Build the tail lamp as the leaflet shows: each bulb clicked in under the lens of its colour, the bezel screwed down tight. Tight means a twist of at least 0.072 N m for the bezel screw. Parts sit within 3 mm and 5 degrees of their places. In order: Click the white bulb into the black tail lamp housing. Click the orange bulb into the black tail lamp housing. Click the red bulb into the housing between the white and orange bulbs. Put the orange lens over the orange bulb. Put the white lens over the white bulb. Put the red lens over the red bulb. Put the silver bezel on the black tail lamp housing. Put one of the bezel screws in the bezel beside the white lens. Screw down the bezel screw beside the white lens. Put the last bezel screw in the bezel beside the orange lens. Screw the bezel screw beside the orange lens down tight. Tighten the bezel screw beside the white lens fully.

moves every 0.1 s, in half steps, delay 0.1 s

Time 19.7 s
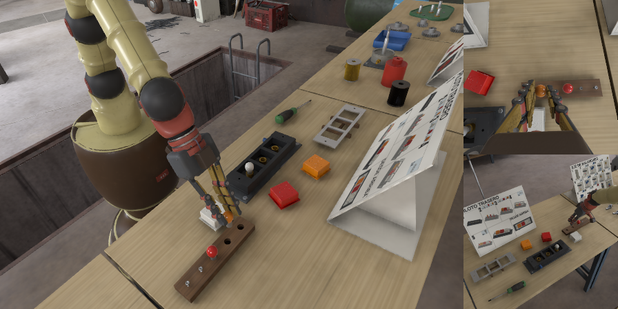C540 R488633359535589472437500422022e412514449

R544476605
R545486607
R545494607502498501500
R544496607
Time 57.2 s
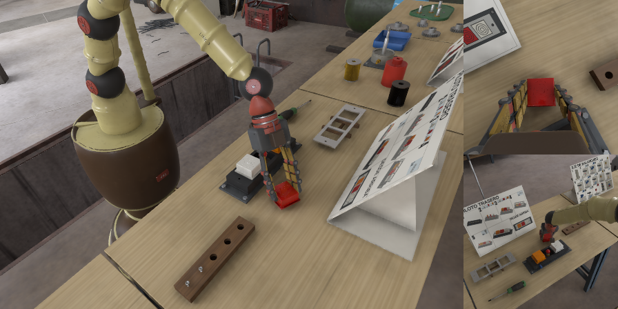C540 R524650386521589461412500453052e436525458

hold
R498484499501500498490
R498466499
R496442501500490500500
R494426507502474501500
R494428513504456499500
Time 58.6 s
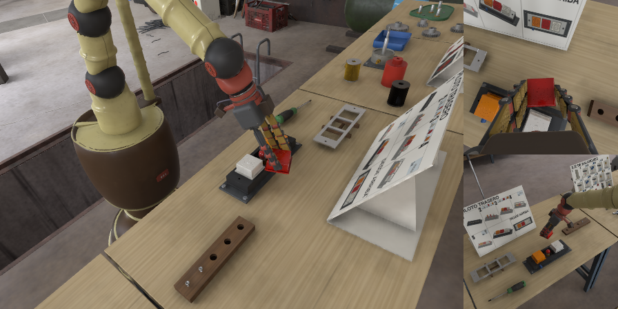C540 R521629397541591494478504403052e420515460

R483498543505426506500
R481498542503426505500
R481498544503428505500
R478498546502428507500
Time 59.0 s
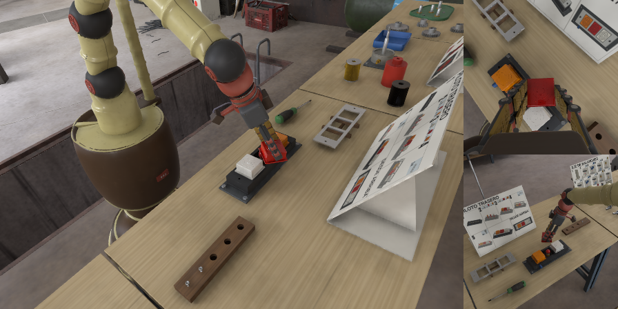C540 R518628406534593516528506404052e422517456

R476502551502428507500
R476506551502434507500
R482518539501454504500
R490528520501476502500
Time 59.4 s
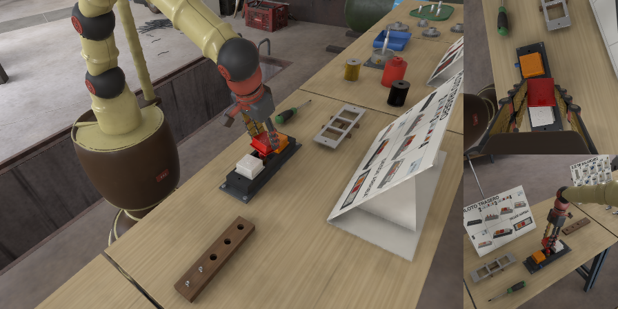C540 R514629415518594530570509429052e426519455

R494522507
hold
hold
hold
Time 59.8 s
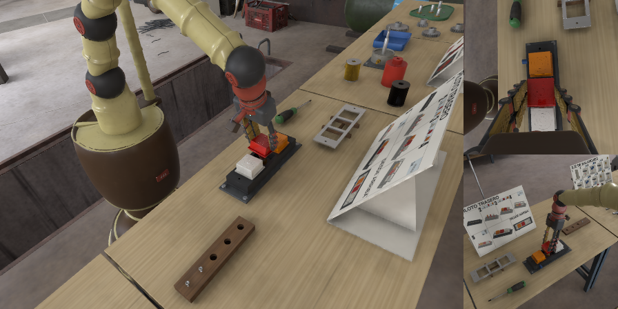C540 R513633418514594533577511437052e429521454

hold
hold
R498500501500498500500
R495502503
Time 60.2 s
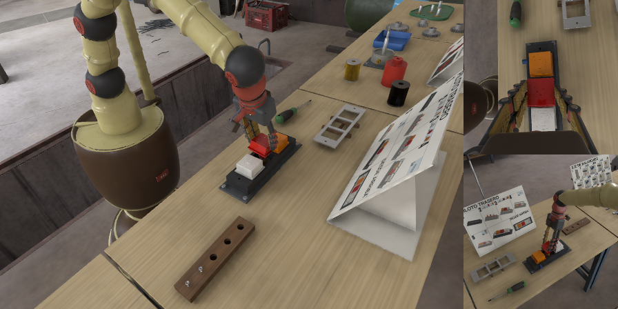C540 R513633418514594532577511437052e428521454

R495508503
R496514501
R498516499
R498514499
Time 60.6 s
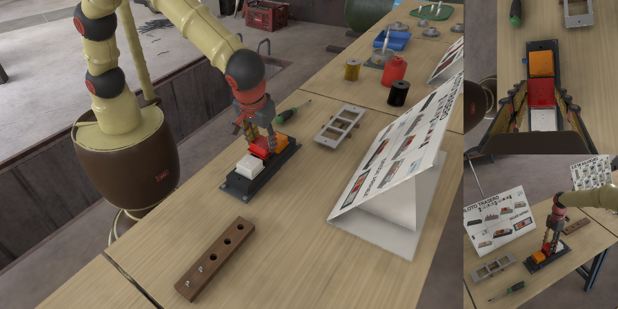C540 R513636419513594532577511438052e429521454

R498508499
R496506501
R498504501
R498504501
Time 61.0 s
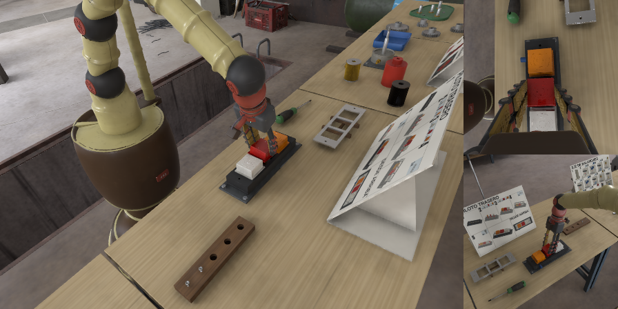C540 R513638419513594533577511437052e430522453

R502502501
R502500501
R504498501
R502498501501500498500
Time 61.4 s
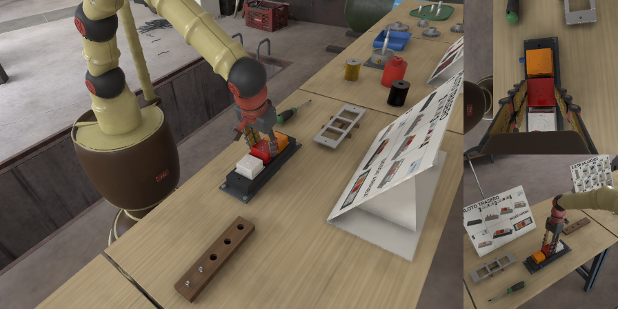C540 R514640419513594532577511437052e431523453

R498500499500500492500
R496502499501502488500
R494504500501502484500
R494506500503500484500
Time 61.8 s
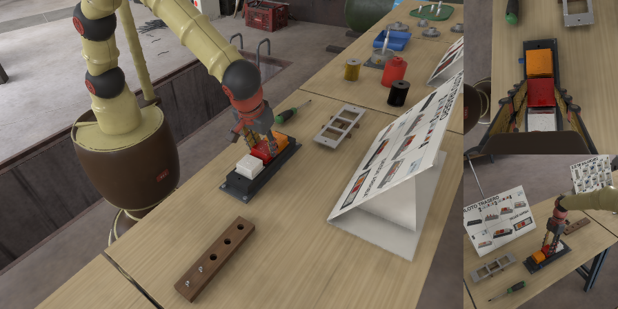C540 R513640419519593533577507437052e429522453

R492508498503500484500
R492506498501500488500
hold
R496498499499500498500
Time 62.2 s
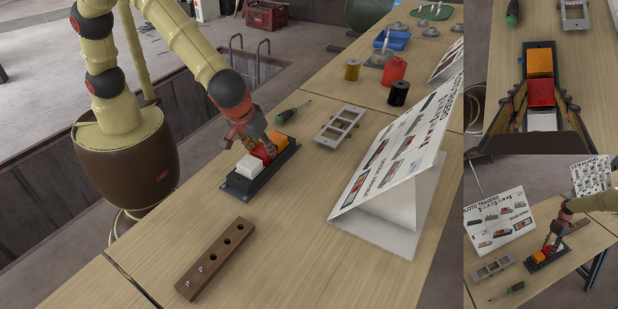C540 R512642419528590534578500437052e426521453

hold
hold
R498498499498500499514
R498498499498500499509
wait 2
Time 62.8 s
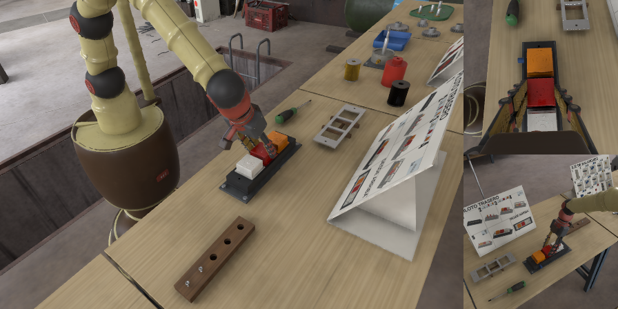C540 R512642419528590534578499437052e426521453

hold
R496498501500500500500
R496496501
hold
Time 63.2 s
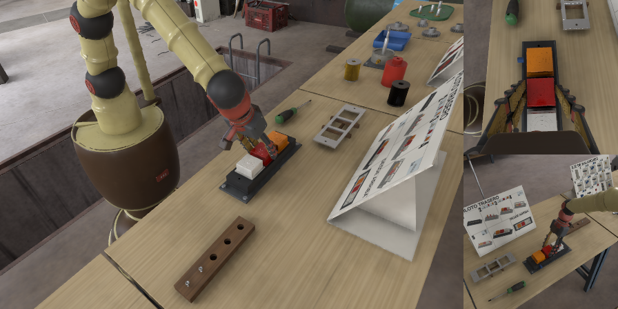C540 R512642419528590534578499437061e426521453

R498492499500500500535
R498472501
R505454506
R533454522496500501500
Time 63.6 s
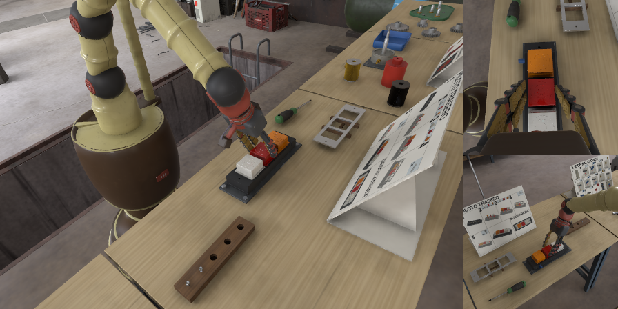C540 R512639419528590534578499437061e425521453

R565472542494500505500
R589488558491500510500
R596496562486500511500
R594496561485500510500
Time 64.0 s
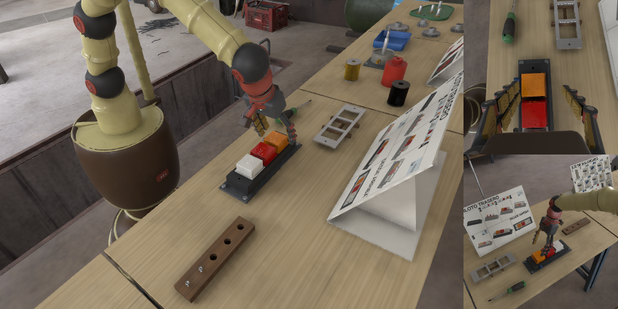C540 R526634427524593529578500437090e430521458

R593494561485500510500
R591494558484500512500
R593498559482500511500
R593498559482500511500
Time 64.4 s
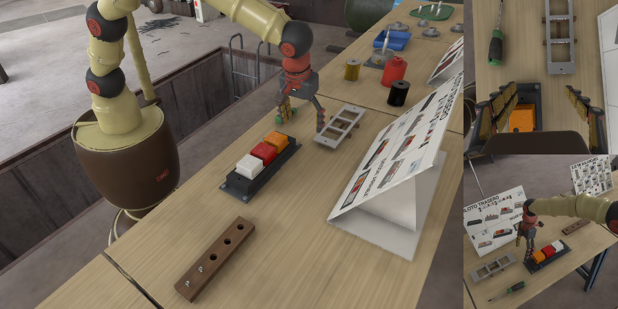C540 R546634439515597518578500438096e443526464

R593496559484500512500
R593496559484500512500
R593500559485500510500
R590512556488500507500
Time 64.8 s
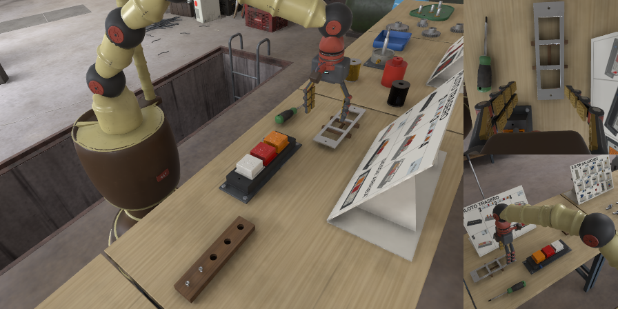C540 R566634451505600506578500438096e460538471

R579524550490500505500
R549536531493500504500
R519540514
R500524500
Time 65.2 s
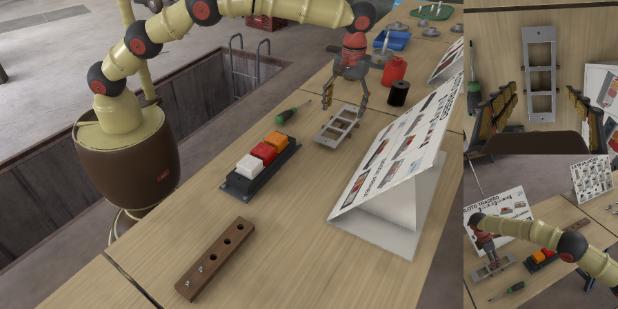C540 R581641460499600499578500438096e476556476

hold
hold
hold
hold
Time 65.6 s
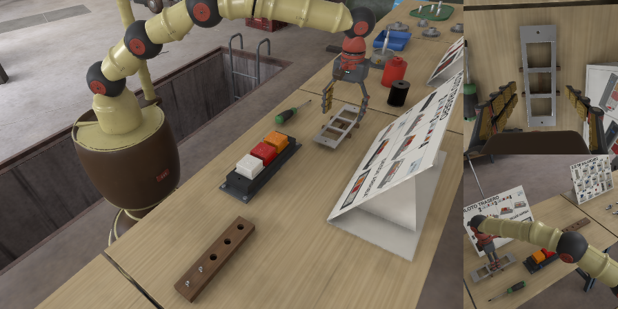C540 R581643460500600500578499438096e477557477

hold
R495510503
R496524505
R496534505
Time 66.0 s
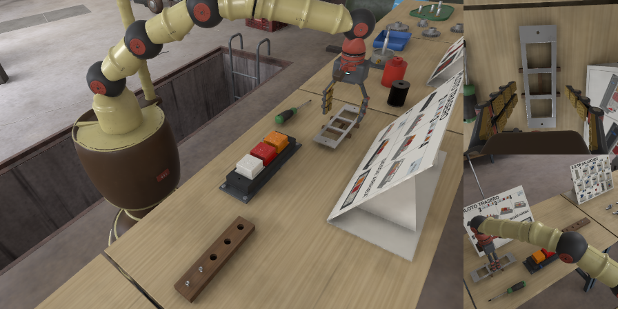C540 R581645460500600500578499438096e477557477

R499530502
R498524499
R496514499
R496506499
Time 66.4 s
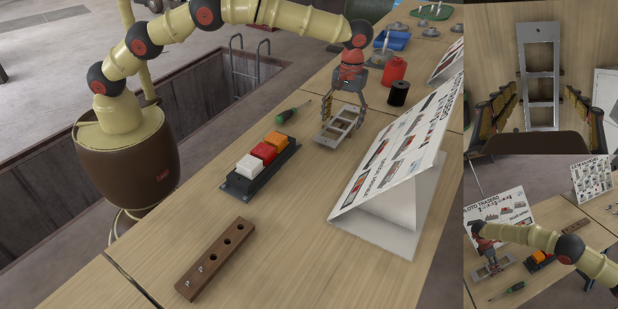C540 R581651461500600500578500438096e478559477

hold
hold
R496494501
R496494501500500500472
hold
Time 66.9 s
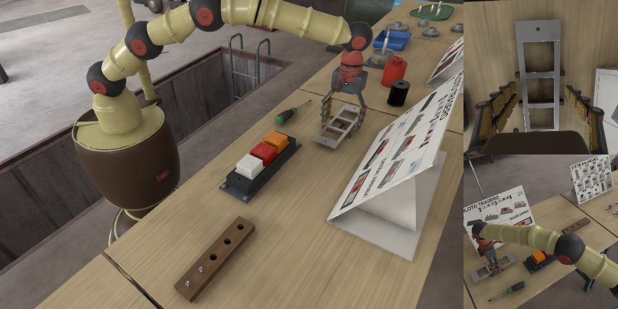C540 R581652461500600500578500438096e478560477

hold
hold
hold
hold
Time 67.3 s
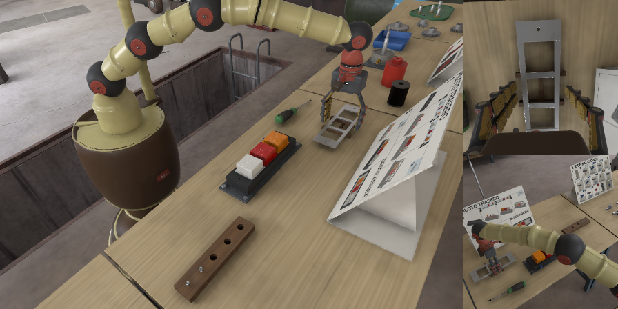C540 R581652461500600500578500438094e478560477

hold
hold
hold
hold
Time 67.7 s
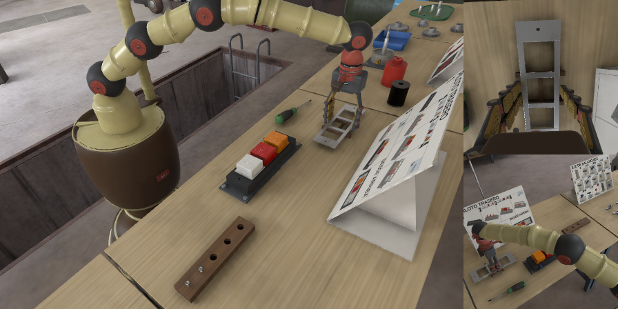C540 R581652461500600500578500438075e478560477

R496494499
R496476499500500500490
R490454497
R473430486
R450422473
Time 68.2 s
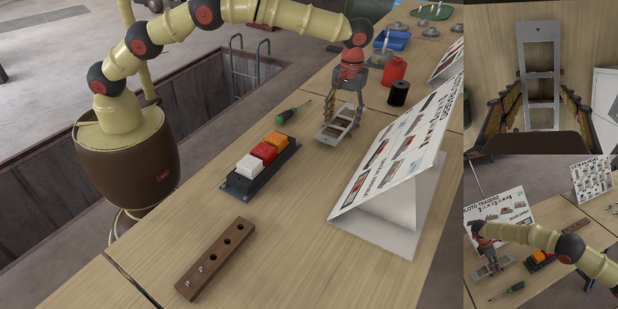C540 R581648461500600500578500438075e477558477

R427432458
R411452447
R404476443
R402484442
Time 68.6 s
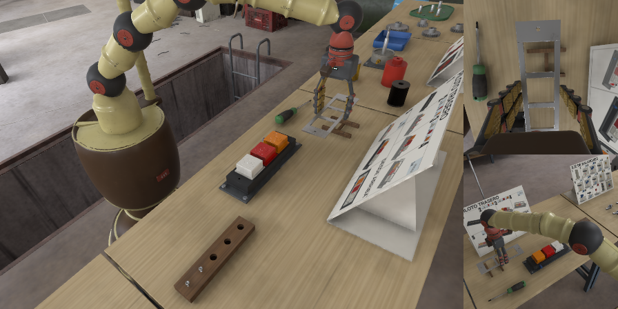C540 R568636453501600500578499438075e465542474

R402490442
R401494439
R401496441
R401498441
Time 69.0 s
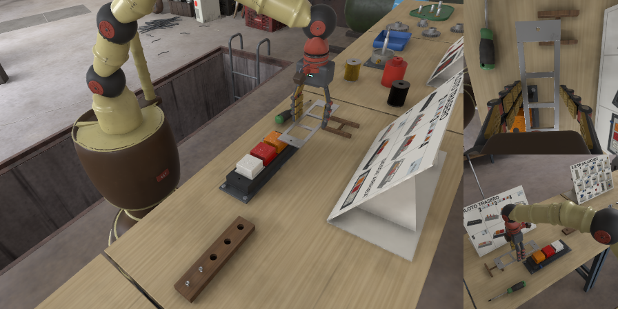C540 R548634441501600500578499438075e451530470

R402496442
R403496440
R404496443
R410496446499502502500
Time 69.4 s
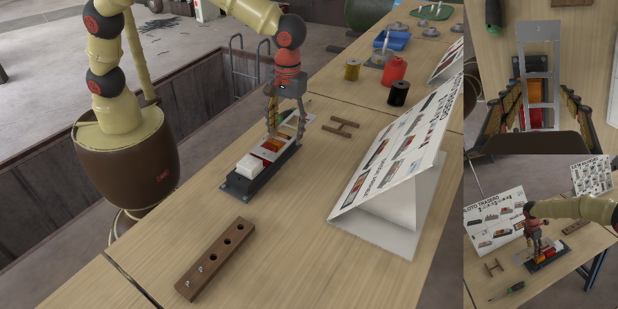C540 R528634429501600500578499438075e438522467

R428496456
R449496468
R473498484
Re506494495
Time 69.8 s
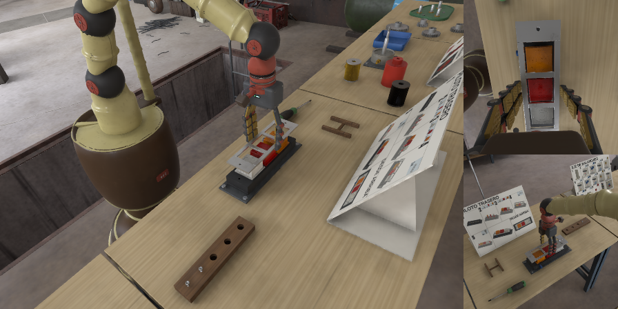C540 R513635420501600500578500437075e429518465

hold
R498496501
hold
hold
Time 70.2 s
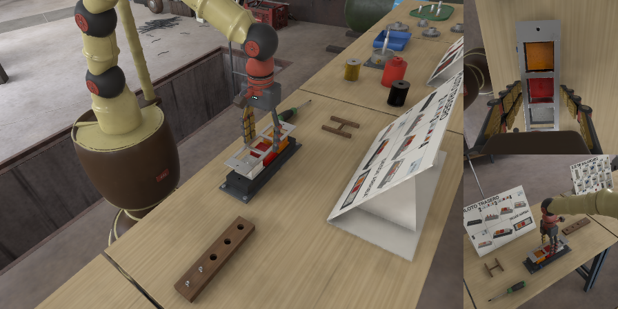C540 R513635419500600500578500437075e429517465

hold
R500496500502500501500
R502498499503500503500
R505502497507500506500
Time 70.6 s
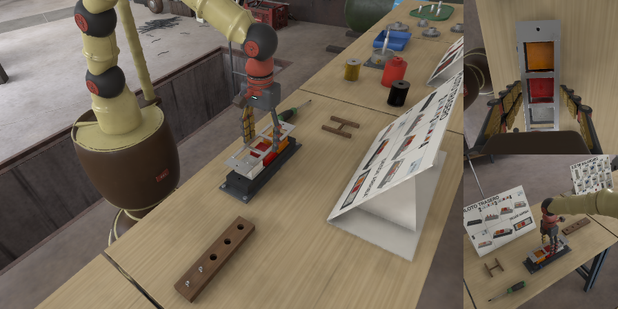C540 R512635420500600500578500437075e429518465

R504504495508500509500
R501506496508500509500
R501504498504498507500
R498506499
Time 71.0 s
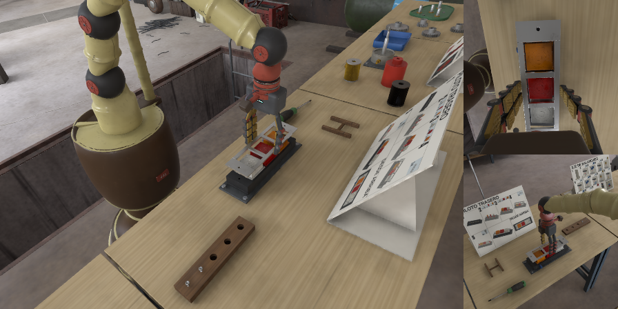C540 R514636419494600505578508437075e434521462

R496504501500500500500
R493506502
R493504502
R496502501
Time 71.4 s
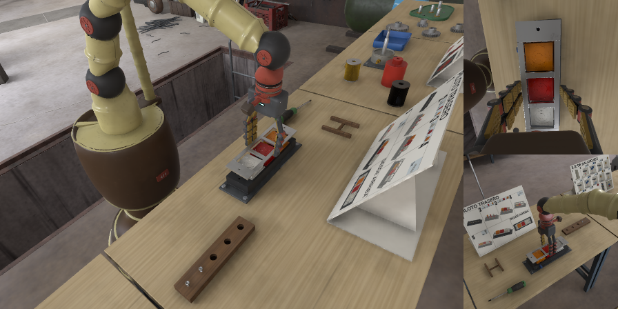C540 R513638419493600506578510438075e435522461

R496502501
R496502501497500497500
R495504503494500492500
R495502503493500489500
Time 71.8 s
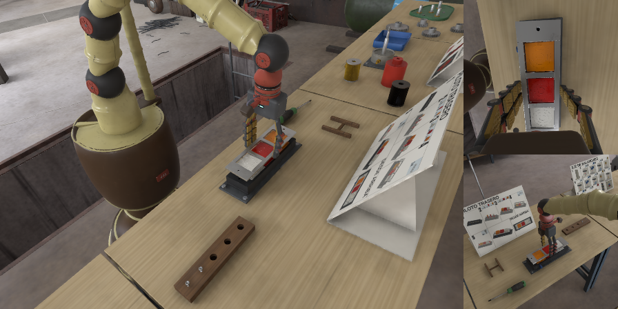C540 R513640419493600505578509438075e435522462

R495504503493500489500
R496508499494500492500
R499510498
R499510498
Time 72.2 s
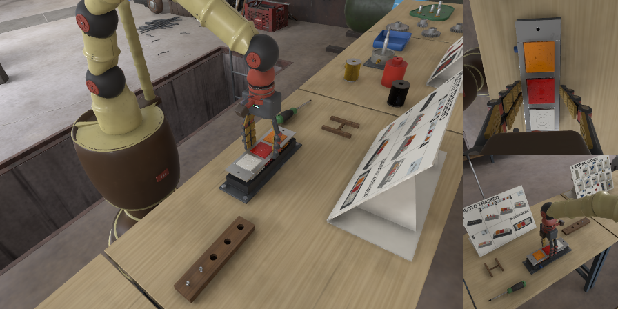C540 R513641420500600500578500437075e432520464

R498508499
R496506499
R496506501
R496506501
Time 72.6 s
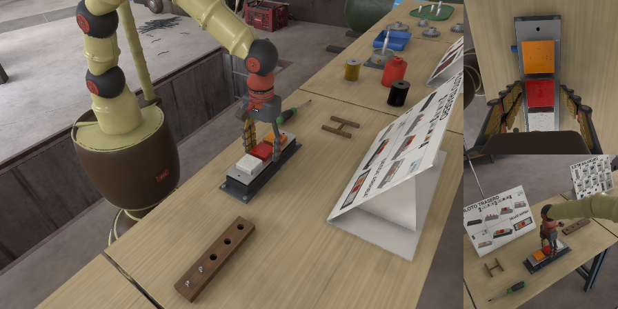C540 R513644419500600500578500437075e432520463

R498504499
R498500499
hold
hold
